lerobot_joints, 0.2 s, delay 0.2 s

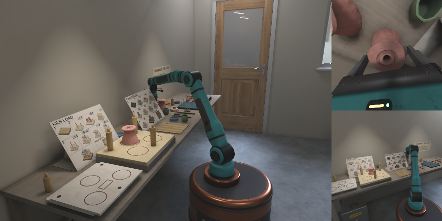R joints 53 27 76 0 77 -72, 576 -681 83, 0 0 -100, -33 94 0, 109. Base. Camera 444 1537 648, 1 -96 -27, -100 0 -3
{"j1.pos": 52.9, "j2.pos": 26.6, "j3.pos": 76.4, "j4.pos": 0.2, "j5.pos": 76.9, "j6.pos": -72.5, "grip.pos": 99, "forward.pos": 0.0, "left.pos": 0.0, "turn_left.pos": 0.0}

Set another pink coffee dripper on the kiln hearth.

{"j1.pos": 52.9, "j2.pos": 26.7, "j3.pos": 76.2, "j4.pos": 0.1, "j5.pos": 77.1, "j6.pos": -72.4, "grip.pos": 72, "forward.pos": -0.1, "left.pos": -0.1, "turn_left.pos": 0.0}
